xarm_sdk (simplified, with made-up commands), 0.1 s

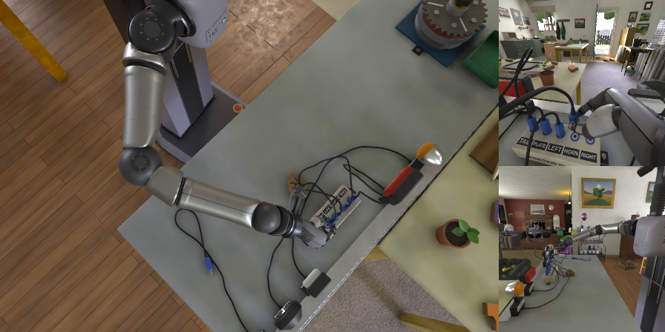R 634 -229 961, 26 70 -67, 94 -34 1, 3, tips 12 27 105, 13 48 106, 5 38 53, -9 36 47. Base. Camera 525 -453 1937, -14 23 -96, 82 57 1
arm.set_servo_cartesian([634.1, -228.7, 961.4, 178.9, -48.3, 70.7])
arm.set_gripper_position(36)
arm.move_thumb(11.5, 26.8, 104.6)
arm.move_index(13.5, 47.7, 106.1)
arm.move_middle(5.5, 37.9, 53.1)
arm.move_ring(-9.0, 35.7, 47.1)
base.move(0.0, 0.0, 0.0)

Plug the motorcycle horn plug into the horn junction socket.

arm.set_servo_cartesian([636.4, -227.5, 955.4, 180.4, -48.8, 68.7])
arm.set_gripper_position(0)
arm.move_thumb(13.9, 43.1, 99.1)
arm.move_index(16.1, 30.6, 99.2)
arm.move_middle(5.5, 37.9, 52.9)
arm.move_ring(-9.1, 35.8, 47.0)
